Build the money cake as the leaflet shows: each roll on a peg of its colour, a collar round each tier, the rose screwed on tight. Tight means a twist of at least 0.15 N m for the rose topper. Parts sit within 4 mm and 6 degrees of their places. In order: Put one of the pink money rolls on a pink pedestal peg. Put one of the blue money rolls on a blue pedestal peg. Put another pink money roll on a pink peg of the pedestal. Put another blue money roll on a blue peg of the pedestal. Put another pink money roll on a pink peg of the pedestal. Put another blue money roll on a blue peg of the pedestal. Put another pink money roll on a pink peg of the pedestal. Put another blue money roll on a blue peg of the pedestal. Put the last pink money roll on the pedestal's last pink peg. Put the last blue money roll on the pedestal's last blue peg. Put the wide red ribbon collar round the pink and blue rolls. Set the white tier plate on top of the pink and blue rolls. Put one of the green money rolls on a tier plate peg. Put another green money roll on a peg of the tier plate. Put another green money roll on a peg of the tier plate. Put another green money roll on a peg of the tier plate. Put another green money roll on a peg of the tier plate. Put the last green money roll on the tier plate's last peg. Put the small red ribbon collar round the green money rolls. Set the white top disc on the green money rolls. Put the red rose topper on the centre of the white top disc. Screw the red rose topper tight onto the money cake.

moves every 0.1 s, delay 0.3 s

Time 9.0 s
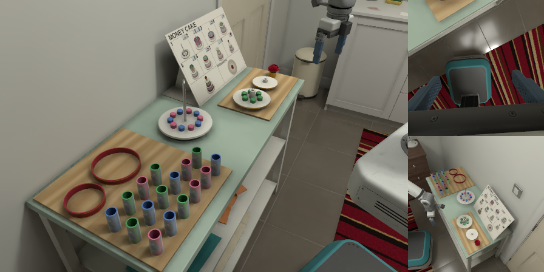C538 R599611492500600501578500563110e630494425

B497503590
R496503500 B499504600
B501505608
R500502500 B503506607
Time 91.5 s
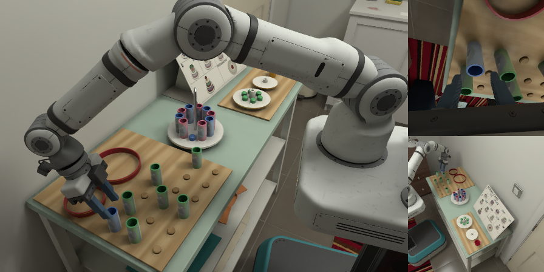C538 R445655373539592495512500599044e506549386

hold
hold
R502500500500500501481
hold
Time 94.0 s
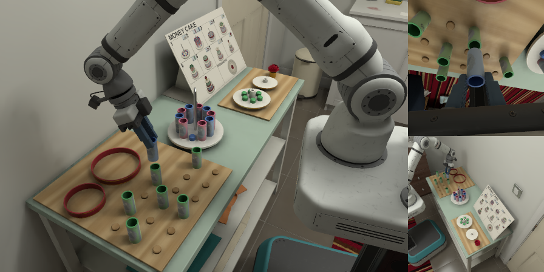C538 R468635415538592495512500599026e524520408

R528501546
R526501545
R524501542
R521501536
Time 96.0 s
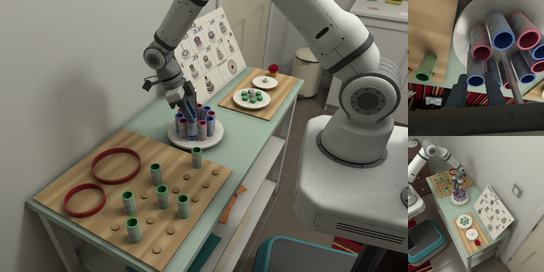C538 R491650458539592496511500599026e530521433

hold
hold
hold
R502500500500500500517
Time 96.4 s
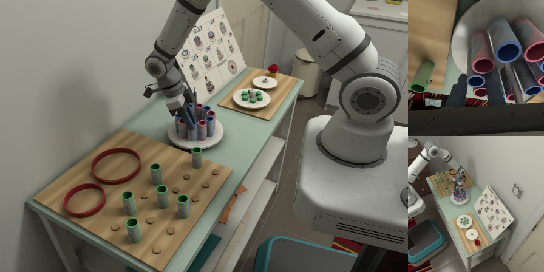C538 R491655458539592496511500599026e527525434

hold
hold
hold
hold
R501501499
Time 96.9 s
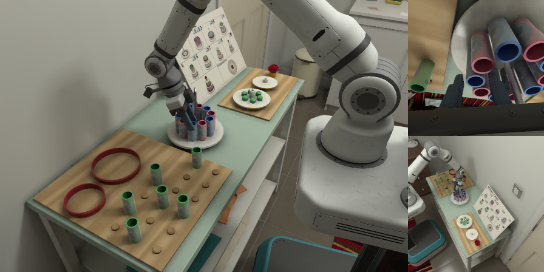C538 R491655458539592496511500599042e527525434

R501493499
R500480499
R492476494500503502500
R477483485501508504500
R464495478502511506500
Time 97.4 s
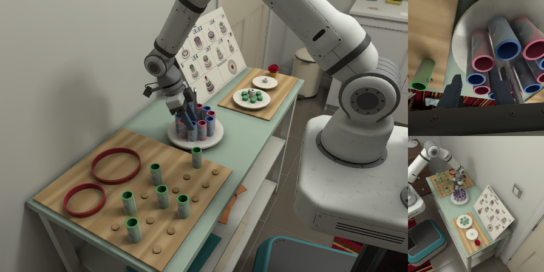C538 R491652458539592496511500599043e527525434

R458506475502513507500
R457512473502514508500
R456514473502515508500
R455514473503515507500
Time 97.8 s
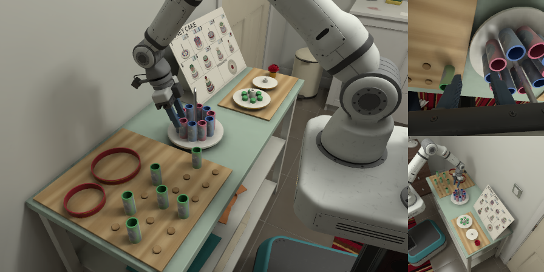C538 R479647451532595493523499597043e528522429

R455514473503514507500
R455514473503514508500
R455513473504514508500
R456513474504514507500
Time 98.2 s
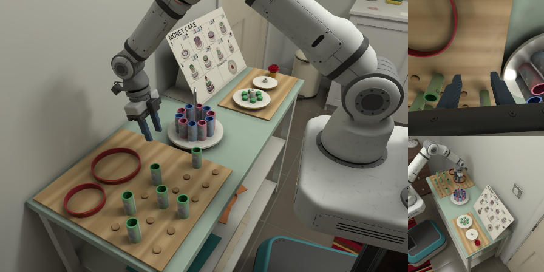C538 R460652440520598491544499590043e521528424

R456514474505514506500
R458513475505514506500
R461512477505513506500
R467510480504510505500
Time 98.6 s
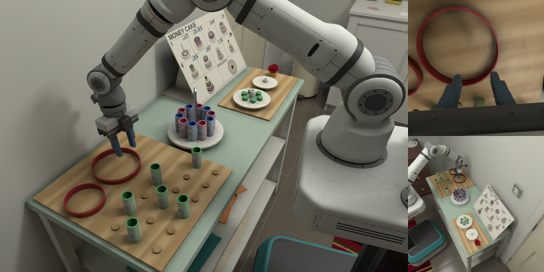C538 R440658428509599494562500579043e513537417

R474508484503507503500
R484506490
R494503495500501502500
hold
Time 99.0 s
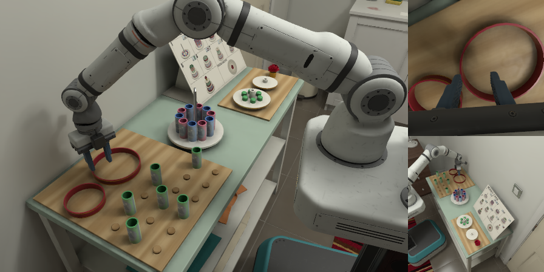C538 R423662419501600499574499567043e506548410

hold
hold
hold
R501506498
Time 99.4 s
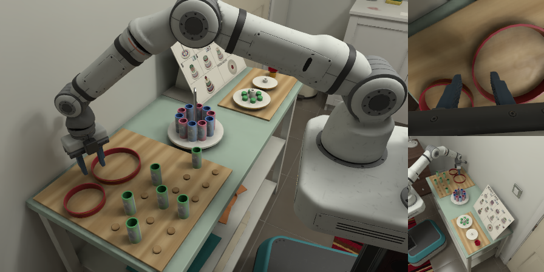C538 R420663417500600500575500566043e504551408

R499512496
R500514496
R502511498
R502505500
hold
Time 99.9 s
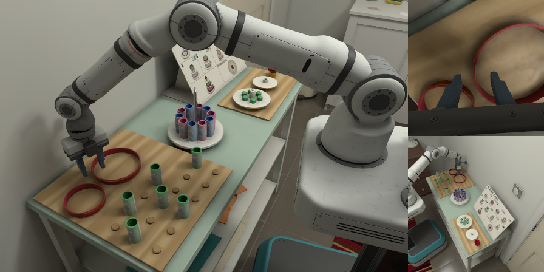C538 R419666416500600500575500566043e503554408

hold
hold
R502500500500500500460
R502500500500500500460
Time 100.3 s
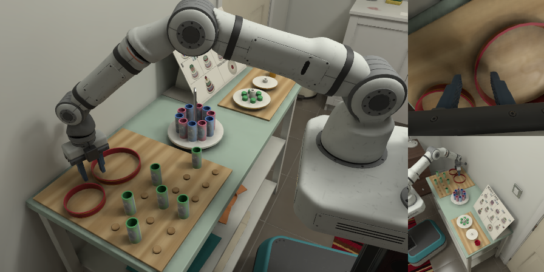C538 R419669416500600500575500566043e503556408

R502500499501500500460
R502500499
R502500499500500500466
hold
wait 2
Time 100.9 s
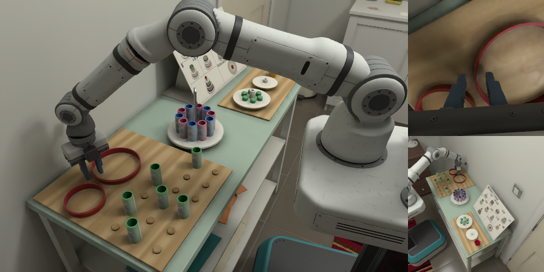C538 R419669416500600500575500566025e503556408

hold
hold
R502493500
R502479500
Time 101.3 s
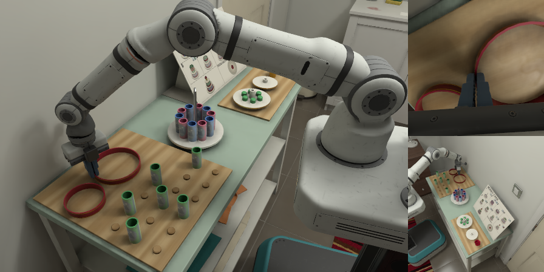C538 R419669416500600500575500566003e503556408

R505465502500499500500
R509455504500497500500
R515453508500496500500
R523454513500495500500
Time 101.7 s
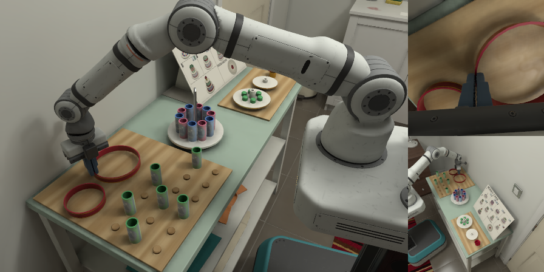C538 R419665416500600500575500566002e504553408

R530459518500495500500
R536465521500496500500
R540472524500496499500
R542476525500495499500
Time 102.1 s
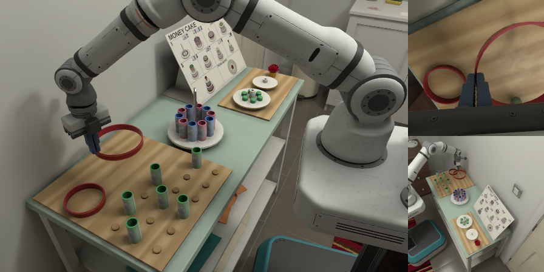C538 R425646419499600500571501570002e512536409

R544478526500495499500
R544478526500496500500
R544478526501496500500
R544478526501495499500
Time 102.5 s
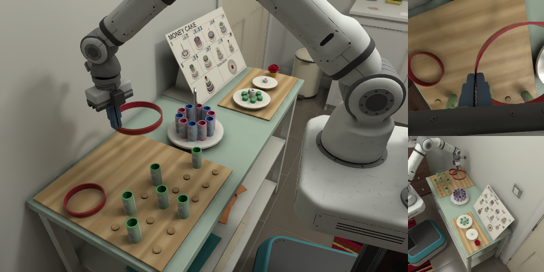C538 R441632430499600500566501575002e525520414

R544479526500495499500
R544479527500496500500
R544485527500496500500
R543497526500495499500
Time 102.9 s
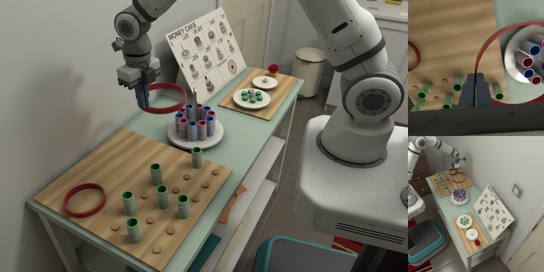C538 R460623441499600500561500579002e540508417

R534517520500495499500
R520538512500496500500
R509549505501496500500
R504550501501496500500
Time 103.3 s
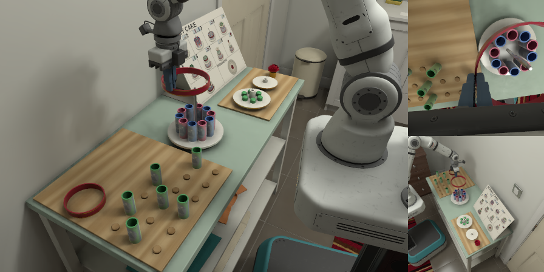C538 R478617453499600500556501583002e553500420

R502543499500497500500
R502534499500498500500
R501522500
R501510500
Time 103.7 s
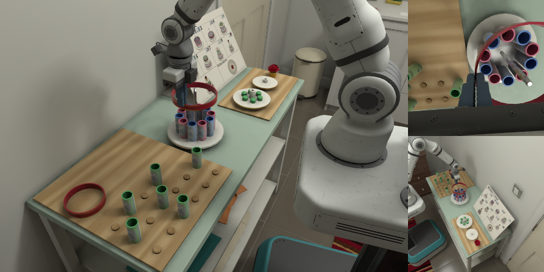C538 R483636456500600500550500586002e546506426

hold
hold
R503504498
R504509498
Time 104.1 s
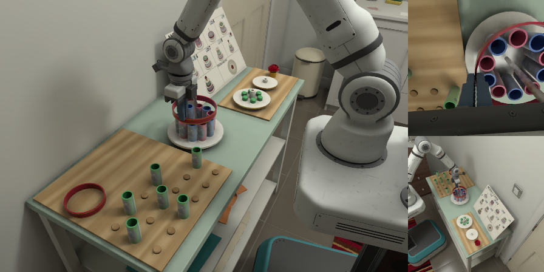C538 R483646456500600500549500587002e540511429

R503511499
R502510500
R502506500
hold
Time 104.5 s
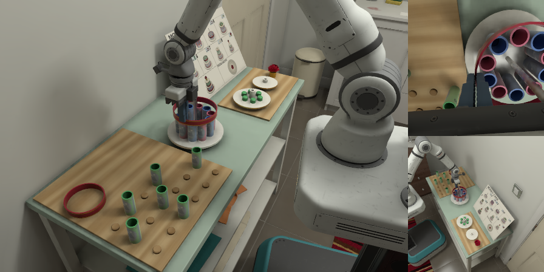C538 R484648456500600500549500587002e539512429

hold
R501500500500500500514
R501500500500500500512
hold
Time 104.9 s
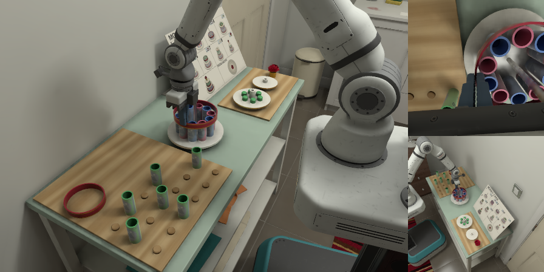C538 R484651456500600500549500587002e538513430

hold
hold
hold
hold
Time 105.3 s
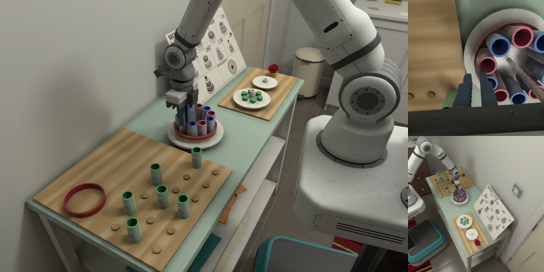C538 R484651456500600500549500587014e538513430

hold
R501487500500500500526
R502473501
R503461503
R505456505
R507454511
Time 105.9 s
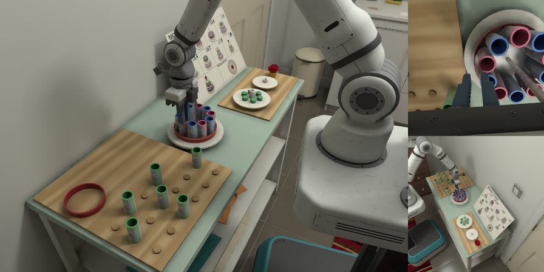C538 R484647456500600500549500587019e539512430

R511455517
R514463524
R516473527
R514486524
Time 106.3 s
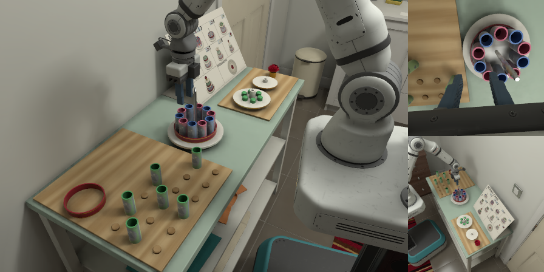C538 R486628460500600500549500587040e550503425

R512496519
R508501510
hold
hold
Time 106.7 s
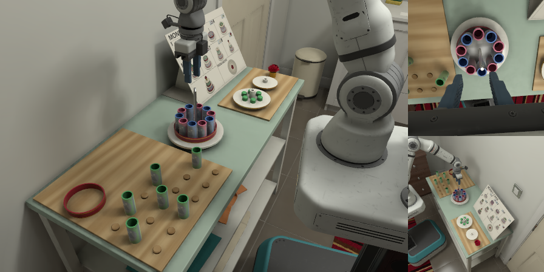C538 R492618470500600500549500587040e559499426

hold
R509504508
R519508518500499501500
R527514526
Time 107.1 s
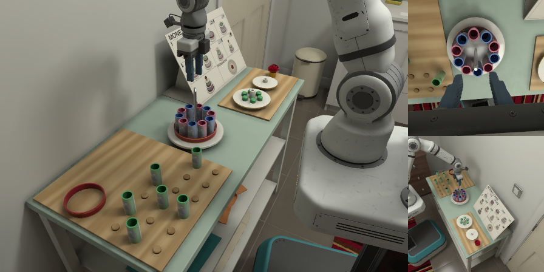C538 R493618472500600500549500587040e559500427

R530518530
R532521532
R534522533500499500500
R535523534
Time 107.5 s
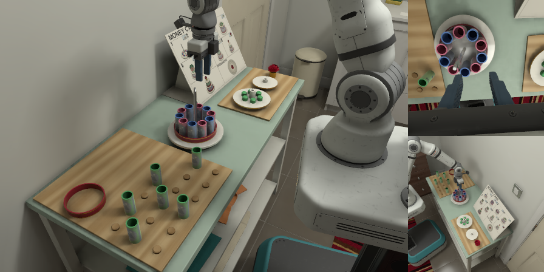C538 R501622480499600500548500588040e561500431

R535523534
R534522533500499500500
R534522533
R535522534501499500500
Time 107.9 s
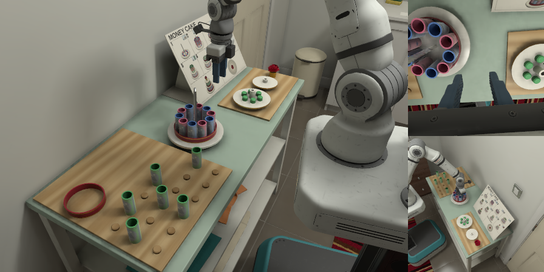C538 R515632495499600500547501588040e562504441

R535522534
R534522533
R533523533500499500500
R532522531
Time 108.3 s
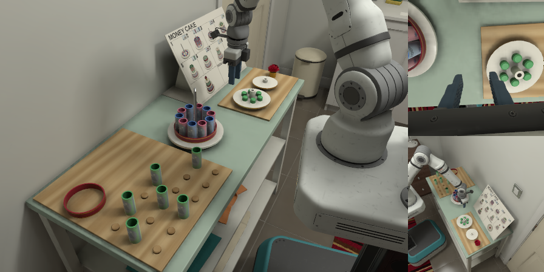C538 R529641510499600500546500589040e566510454

R529519528
R524515523
R518512517
R511507509
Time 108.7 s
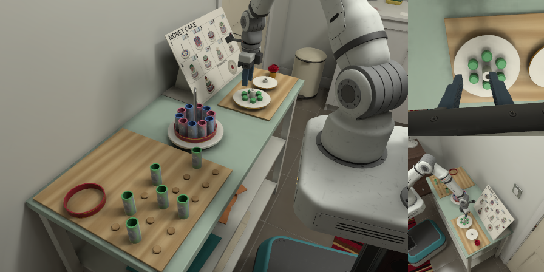C538 R543651524499600499545501589040e570518466

hold
hold
R501501499500499500500
hold
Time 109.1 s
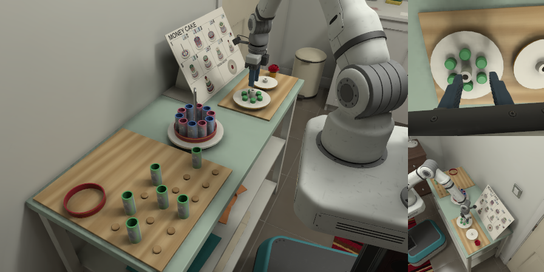C538 R549655530500600500545500589040e574523472

hold
R500497491
R498495483
R499496486
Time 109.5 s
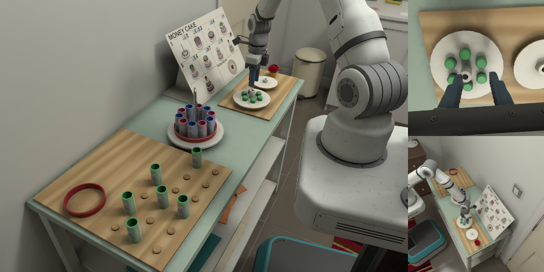C538 R549655530500600500544500590040e574523472

R501500495500500500500
hold
hold
R501511499
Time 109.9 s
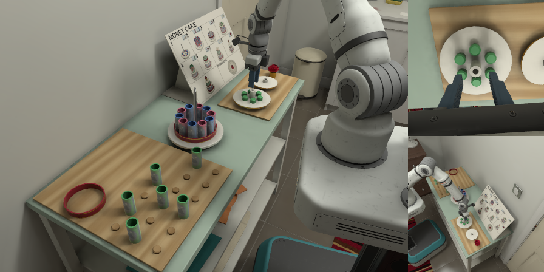C538 R548653525500600500545500590040e573520469

R501521500
R501523500
R501517500
R502509499
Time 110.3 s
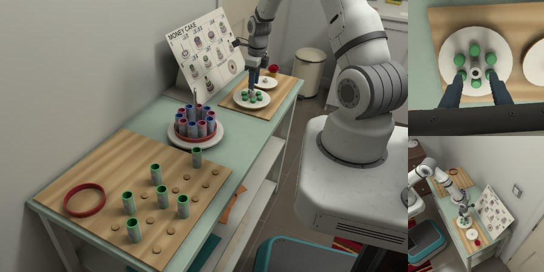C538 R548656525500600500545500590040e573521470

hold
R501501500
R501501500
hold
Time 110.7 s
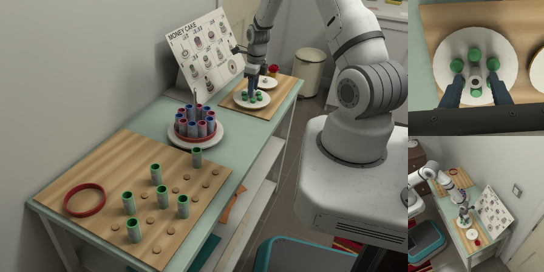C538 R548662525500600500545500590040e572525474

hold
R502501499500500500472
hold
R501500500
R501500500
hold
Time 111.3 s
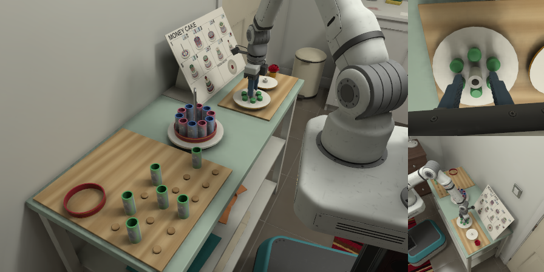C538 R548662525500600500545500590038e571526474

hold
R501493500
R501480499
R497468495
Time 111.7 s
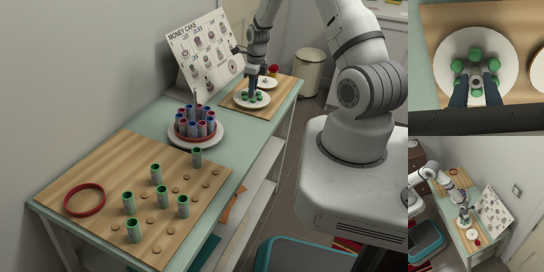C538 R548662525500600500545500590021e571526474

R490461489
R482461481
R474466473
R469471468
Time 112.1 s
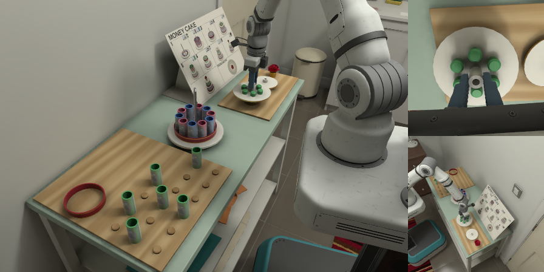C538 R546652524500600500545500589021e572520470

R468474468
R468474468
R468474467
R468474467500499501500
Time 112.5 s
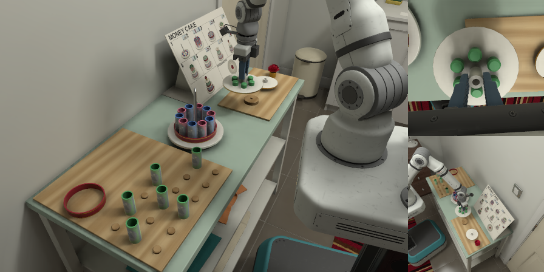C538 R534638512500600501545499589021e570510456

R468474467
R468474468
R468473468
R467473468
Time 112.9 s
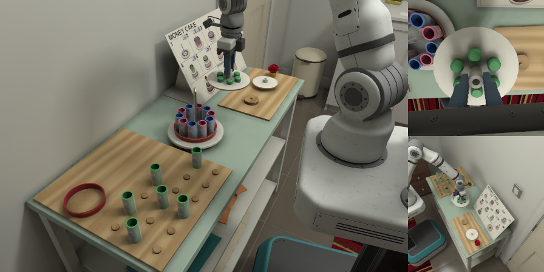C538 R520627498500600501544499590021e567503443

R467474468
R468482468499499500500
R470494470
R478507477
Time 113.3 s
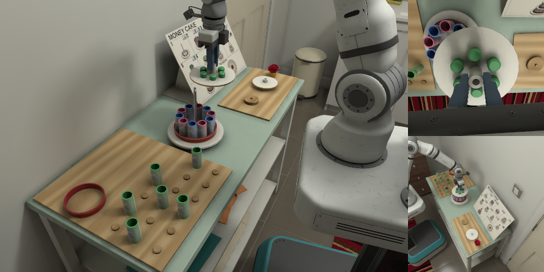C538 R505615483500600501544499590021e566498431

R488518488
R497519496
R501510499
hold
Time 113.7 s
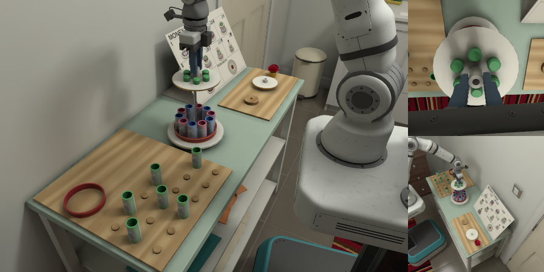C538 R493614472500600500543500590021e562498426

hold
hold
R501507501
R501513500
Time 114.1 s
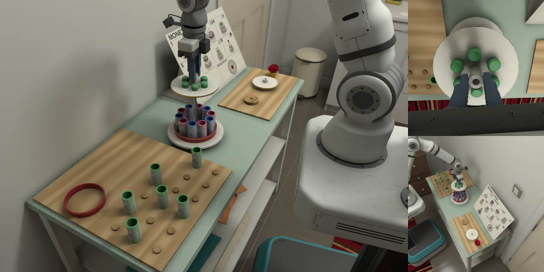C538 R493618471500600500543500590021e559499427

R501515500
R502512500
hold
R502502500
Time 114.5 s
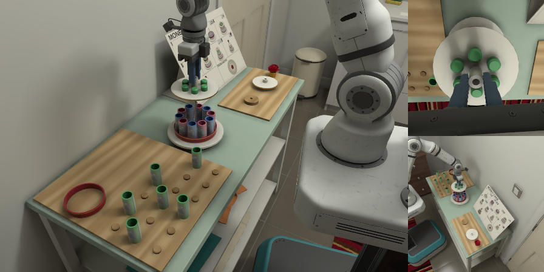C538 R493622472500600500543500590021e558500428

hold
hold
R501509500
R501520500
R501529500
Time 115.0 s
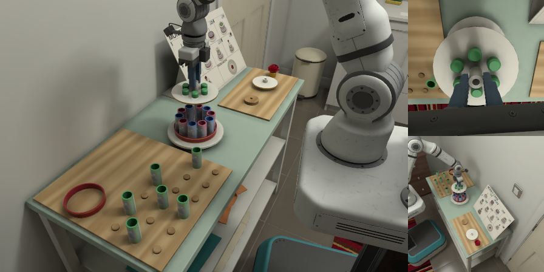C538 R493624472500600500543500590021e556501429

R502532499
R502530499
R502526500
R501520500
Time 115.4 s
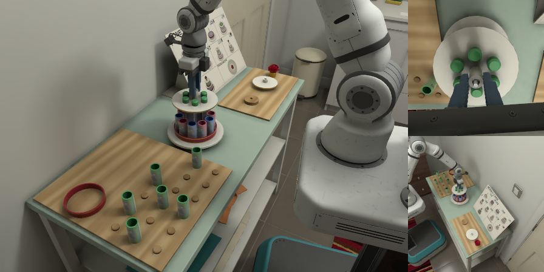C538 R493633472500600500543500590021e552504432

R502515500
R502508500
hold
hold
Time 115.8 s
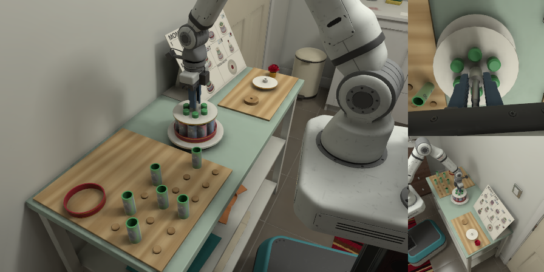C538 R493644472500600500543500590021e547510436

R501500500500500500523
hold
hold
hold
hold
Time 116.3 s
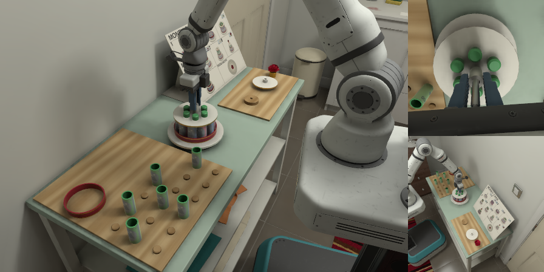C538 R493645472500600500543500590021e545511437

hold
R502498499
R502487499
R501475500
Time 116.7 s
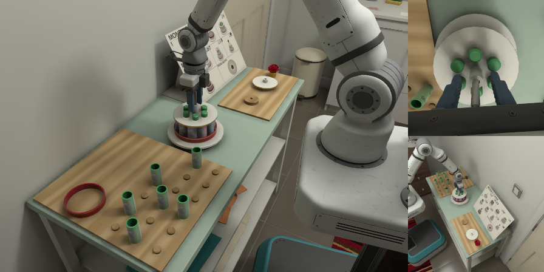C538 R493645472500600500543500590044e545511437

R500464499
R499457498
R497453494
R494457488500501500500
